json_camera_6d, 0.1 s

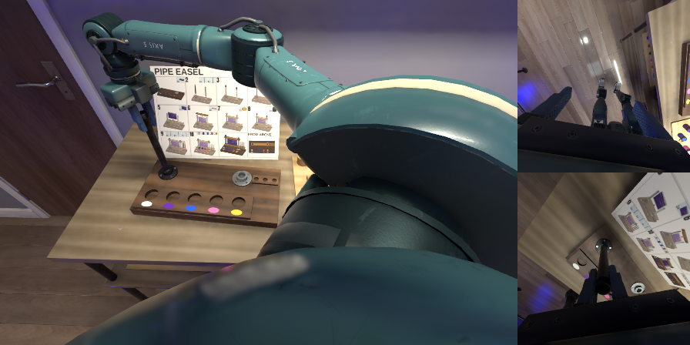R -290 -127 599, 1 67 74, 53 -63 57, 20. L -388 191 163, 0 67 75, 56 -62 55, 110. Base. Head -56 48. Camera 586, 0 -67 -75
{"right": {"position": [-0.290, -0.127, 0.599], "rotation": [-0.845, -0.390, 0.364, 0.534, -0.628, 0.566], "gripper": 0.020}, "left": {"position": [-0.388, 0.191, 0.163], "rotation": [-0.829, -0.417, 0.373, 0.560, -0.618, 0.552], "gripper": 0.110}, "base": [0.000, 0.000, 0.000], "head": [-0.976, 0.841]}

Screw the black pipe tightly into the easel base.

{"right": {"position": [-0.290, -0.127, 0.600], "rotation": [-0.511, -0.633, 0.582, 0.860, -0.378, 0.343], "gripper": 0.000}, "left": {"position": [-0.388, 0.191, 0.164], "rotation": [-0.829, -0.417, 0.373, 0.559, -0.618, 0.553], "gripper": 0.110}, "base": [0.000, 0.000, 0.000], "head": [-0.975, 0.840]}
